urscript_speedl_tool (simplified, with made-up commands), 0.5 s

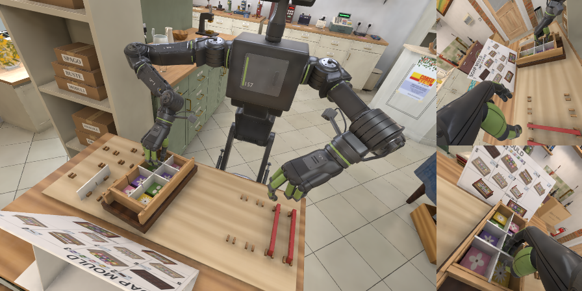R -162 555 553, 1 100 -6, -49 -5 -87, 14, tips 15 32 125, 24 61 126, 6 61 125, -10 39 65, -21 39 59. L 212 396 319, 0 100 0, 99 0 17, 60, tips 15 -9 125, 24 -84 125, 6 -84 126, -10 -40 66, -21 -39 59. Base. Camera 647, 6 64 77, 99 -10 0

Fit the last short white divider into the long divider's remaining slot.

right: speedl(in_tool([-0.105, 0.105, -0.061, 0.02, -0.04, 1.05]), a=5)
right: rq_move(207)
right: set_thumb([0.000, -0.003, 0.000])
right: set_index([0.000, 0.003, 0.000])
right: set_middle([0.000, 0.003, 0.002])
right: set_ring([0.000, 0.000, 0.000])
right: set_little([0.000, 0.000, 0.000])
left: speedl(in_tool([0.000, 0.000, 0.000, 0.00, 0.00, 0.00]), a=5)
left: rq_move(93)
left: set_thumb([0.000, 0.000, 0.000])
left: set_index([0.000, 0.000, 0.000])
left: set_middle([0.000, 0.000, 0.000])
left: set_ring([0.000, 0.000, 0.000])
left: set_little([0.000, 0.000, 0.000])
set_base([0.000, 0.000, 0.000])
